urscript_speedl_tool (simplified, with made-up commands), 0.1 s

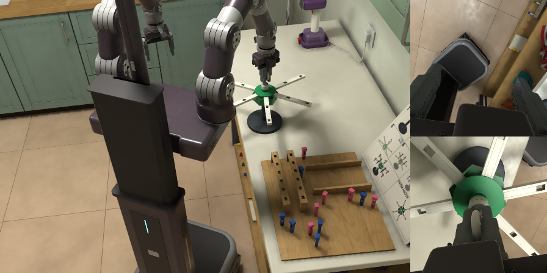R 156 1132 1536, 0 100 -1, -88 0 -47, 11. L -269 1090 1694, 0 100 0, 96 0 28, 94. Base. Camera 1363, -5 68 73, 100 7 0

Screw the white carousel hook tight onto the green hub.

right: speedl(in_tool([0.000, 0.000, 0.000, 0.00, 0.00, 1.74]), a=5)
right: rq_move(255)
left: speedl(in_tool([0.000, 0.000, 0.000, 0.00, 0.00, 0.00]), a=5)
left: rq_move(0)
set_base([0.000, 0.000, 0.00])
